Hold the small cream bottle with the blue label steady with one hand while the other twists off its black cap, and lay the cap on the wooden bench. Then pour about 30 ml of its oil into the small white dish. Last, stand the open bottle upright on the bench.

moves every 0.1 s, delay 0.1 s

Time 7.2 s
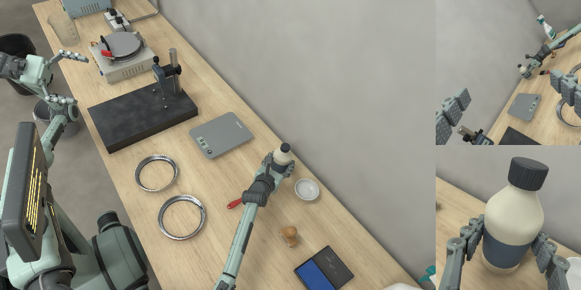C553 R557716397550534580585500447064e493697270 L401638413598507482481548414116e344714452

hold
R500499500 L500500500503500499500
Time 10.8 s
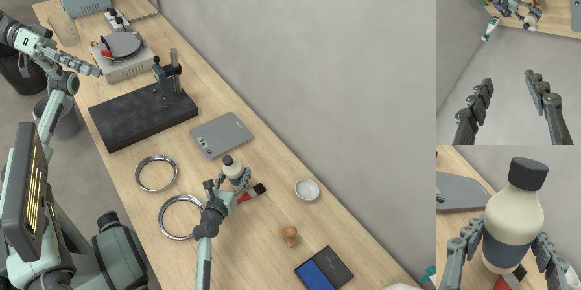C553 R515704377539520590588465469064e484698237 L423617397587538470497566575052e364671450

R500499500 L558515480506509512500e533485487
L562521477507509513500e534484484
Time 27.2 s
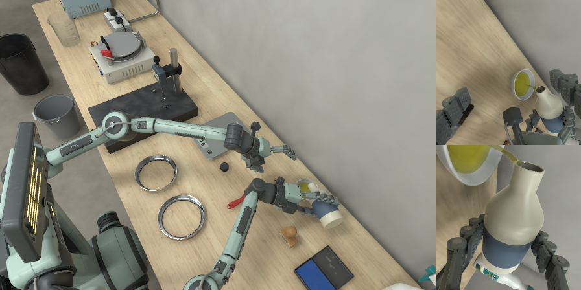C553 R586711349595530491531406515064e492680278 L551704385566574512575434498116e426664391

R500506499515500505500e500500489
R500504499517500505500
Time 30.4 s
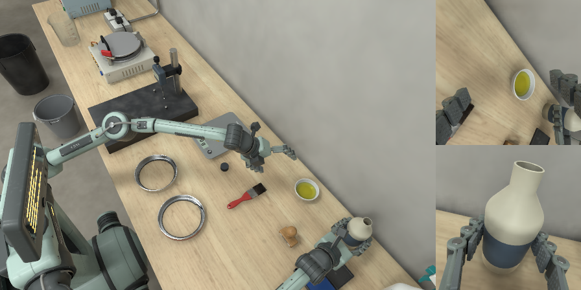C553 R606716331577535553556500417064e489699250 L551704385566574512575434498116e426664391

hold
hold
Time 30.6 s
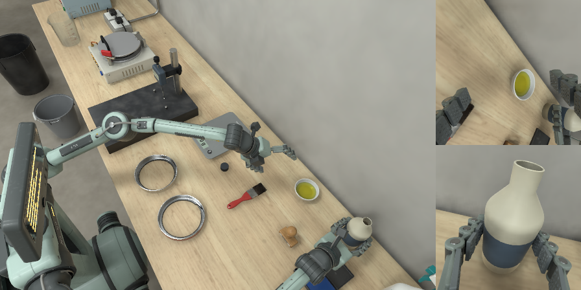C553 R607716331577535553556500417071e489699250 L551704385566574512575434498116e426664391

hold
hold
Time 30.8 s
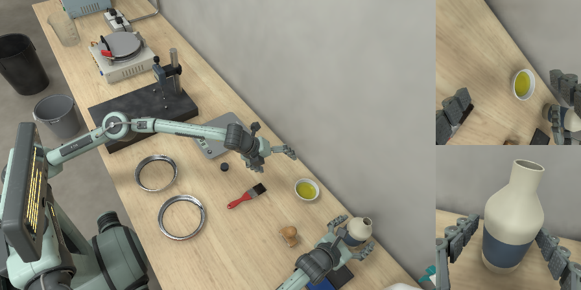C553 R607716331577535553556500417094e489699250 L551704385566574512575434498116e426664391

R498499499 L499498500
R489494493 L492487499
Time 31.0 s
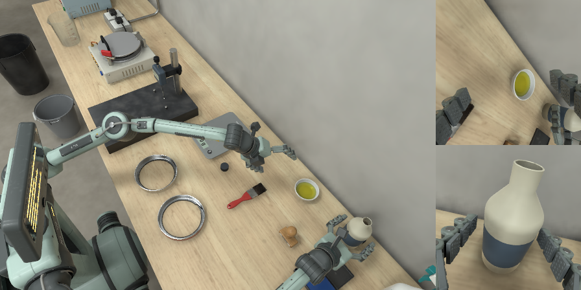C553 R606716331577535553556500417094e489699250 L551704385566574512575434498116e426664391

R480488486 L484475497
R473481481 L479468497
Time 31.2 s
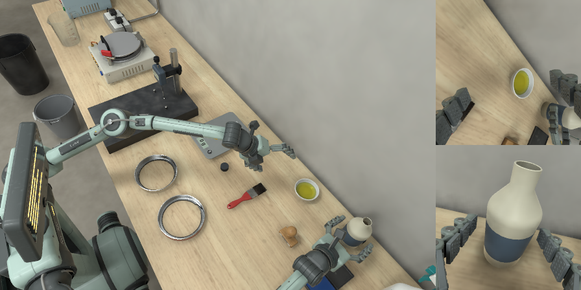C553 R603715329577535553556500417094e488698247 L548700385566574512575434498116e425662393

R469478480 L480470497
R469476479 L488483498
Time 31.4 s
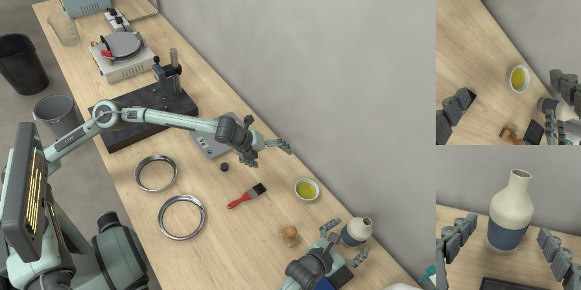C553 R595709323578535553556500417094e483696236 L543691384566574512575433498116e420653396

R471474480e484491470 L496495499
R476475484e485490478
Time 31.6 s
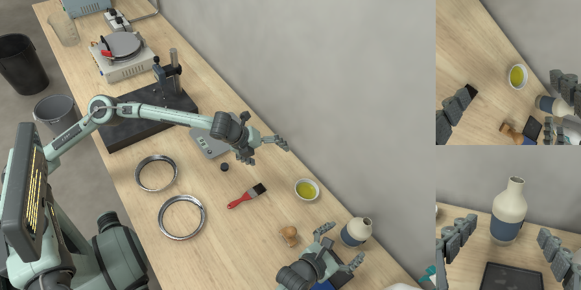C553 R590704319578534553556500417094e481696232 L541690383566574512575434498116e419652397

R481478488
R489487493 L500501500
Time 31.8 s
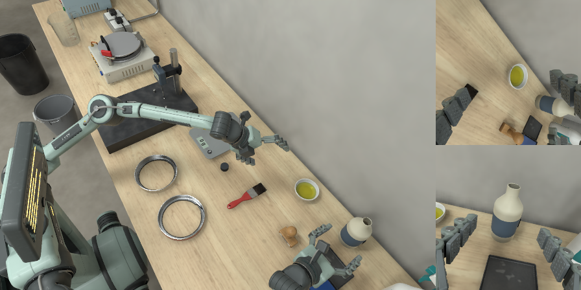C553 R585699316578534553556500417094e478693227 L541690384566574512575434498116e419652397

hold
hold
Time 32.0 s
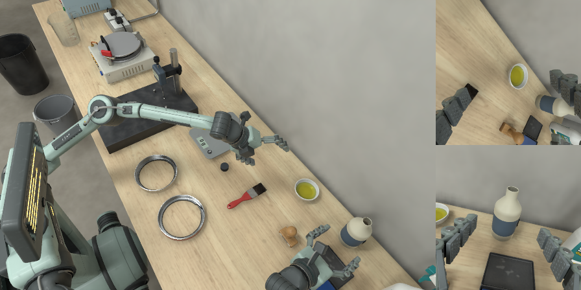C553 R583697315577535553556500417094e476693224 L541690383566574512575434498116e419652397

hold
hold
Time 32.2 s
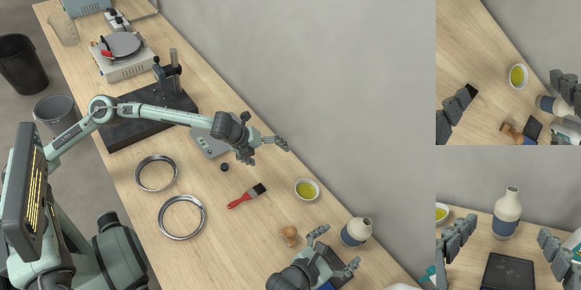C553 R583697315577535553556500417094e476693224 L542690383566574512575434498116e419652397

hold
hold
